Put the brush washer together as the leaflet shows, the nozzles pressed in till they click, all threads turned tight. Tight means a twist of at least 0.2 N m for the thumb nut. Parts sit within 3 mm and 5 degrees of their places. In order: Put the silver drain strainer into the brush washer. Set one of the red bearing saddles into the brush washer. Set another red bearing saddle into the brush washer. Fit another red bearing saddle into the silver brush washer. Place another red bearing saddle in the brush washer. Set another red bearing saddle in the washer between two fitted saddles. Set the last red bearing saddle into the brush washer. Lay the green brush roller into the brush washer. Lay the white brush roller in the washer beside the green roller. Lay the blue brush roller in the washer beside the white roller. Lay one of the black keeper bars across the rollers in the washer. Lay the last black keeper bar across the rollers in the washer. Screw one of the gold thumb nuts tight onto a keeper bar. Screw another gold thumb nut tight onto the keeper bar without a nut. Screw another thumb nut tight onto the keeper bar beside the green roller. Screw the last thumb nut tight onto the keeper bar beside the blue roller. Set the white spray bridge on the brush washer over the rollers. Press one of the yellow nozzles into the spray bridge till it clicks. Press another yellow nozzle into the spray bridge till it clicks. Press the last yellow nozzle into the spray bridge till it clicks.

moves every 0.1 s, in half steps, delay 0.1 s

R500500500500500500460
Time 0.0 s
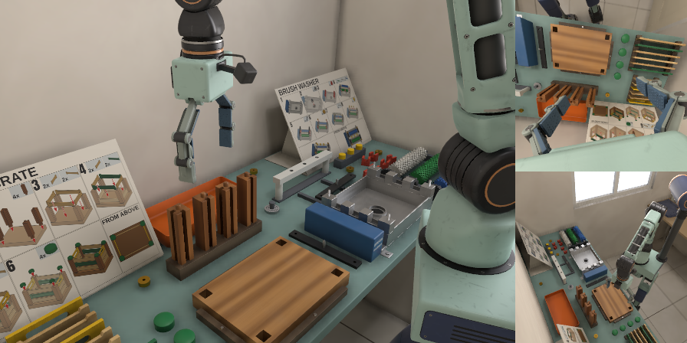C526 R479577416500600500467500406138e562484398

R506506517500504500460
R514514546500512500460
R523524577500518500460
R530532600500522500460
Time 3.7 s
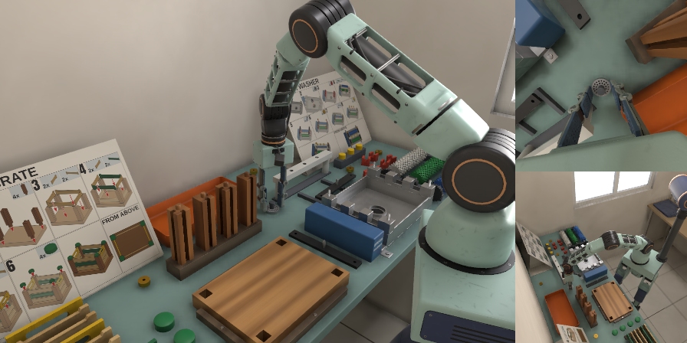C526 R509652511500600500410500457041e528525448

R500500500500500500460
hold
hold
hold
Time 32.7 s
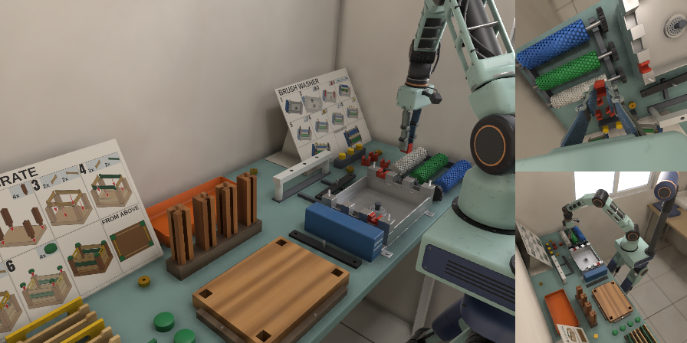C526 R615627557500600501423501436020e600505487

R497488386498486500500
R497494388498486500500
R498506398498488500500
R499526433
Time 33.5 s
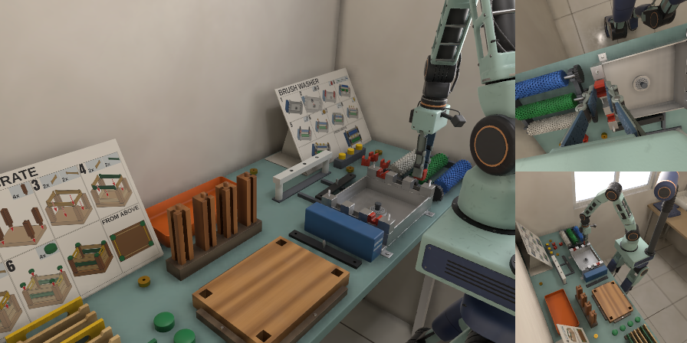C526 R614631522500600500433500426020e602492469

R500502502
hold
hold
R500500500
hold
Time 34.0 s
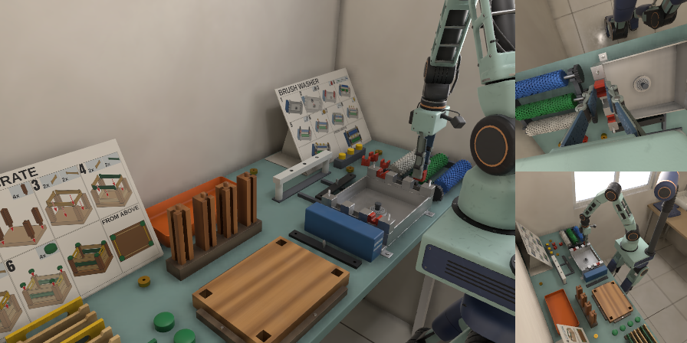C526 R614632522500600500433500426020e602493470

hold
R498506498500502500500
R498512498
R498516500502502502500
R500518500
R500522500
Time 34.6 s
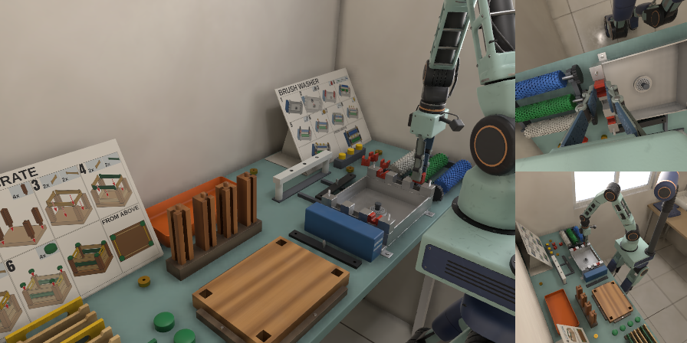C526 R613634522499600500432500427020e602493471

R500526498
R500526500
R502524498
R502514498
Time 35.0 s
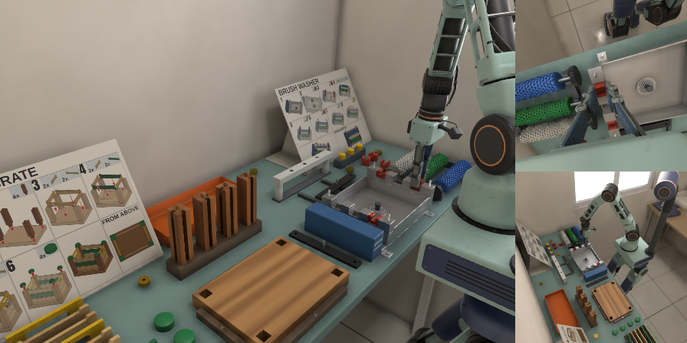C526 R613639522499600501432500427020e603496475

hold
hold
R500500498498500500510
hold
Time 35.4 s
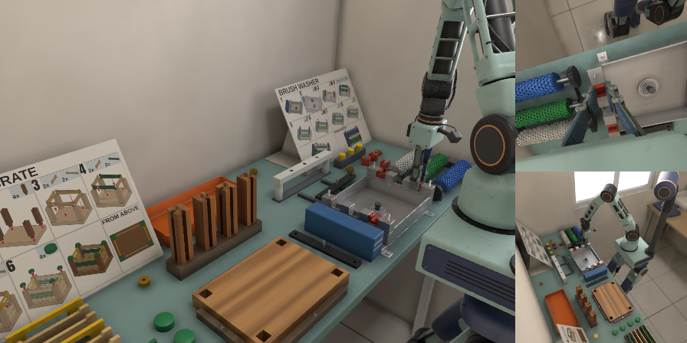C526 R613641522499600501432500426020e603497476

hold
R500500500
hold
hold
R500488500
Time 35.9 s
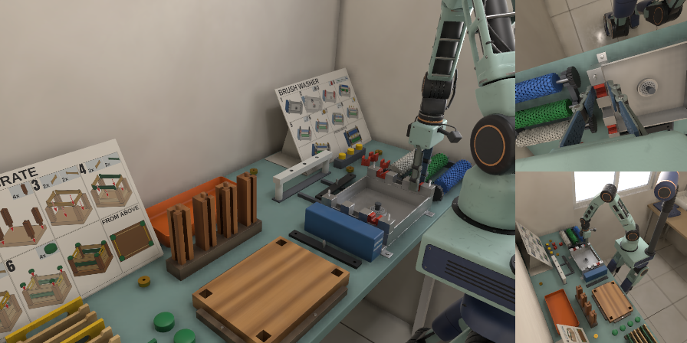C526 R613641522499600500432499426030e603497477

R500478500
R500474500
R500470502e491488477
R498454509
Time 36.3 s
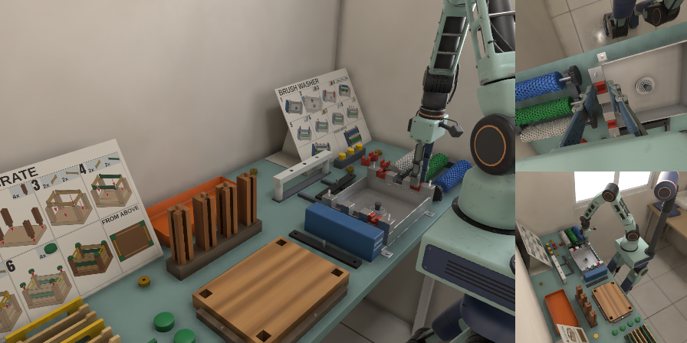C526 R613637522499600500432499426030e603495474

R491442525500498500503
R481458560498490500500
R470484595497482503500
R464504615497480503500
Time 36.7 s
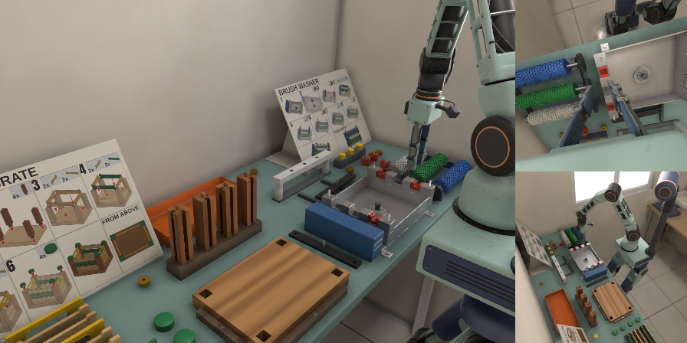C526 R610627531498600500436499423033e601493470

R463512617497480505500
R463514617499480504500
R463516619499480504500
R463516617499480504500
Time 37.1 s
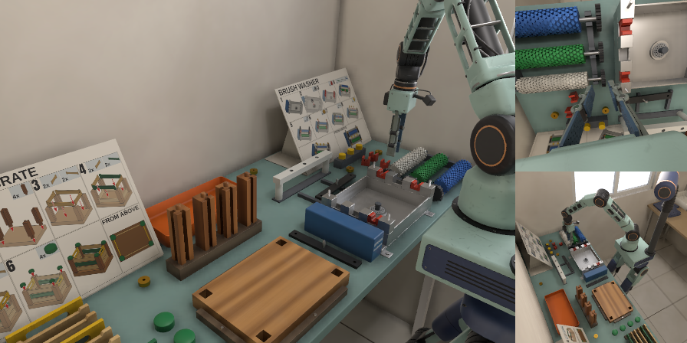C526 R603628554496600496447495415033e599506487

R464516615499480504500
R466524606499480504500
R468532597499482504500
R478542568500488502500
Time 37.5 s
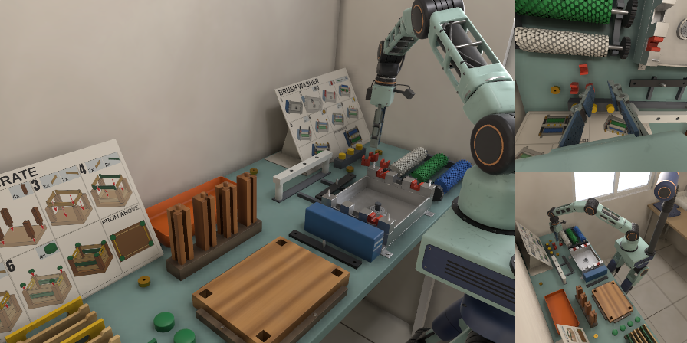C526 R594633581494600492463490408033e599527503

R491552533
R497540513
R499520506
R500506502502500502500
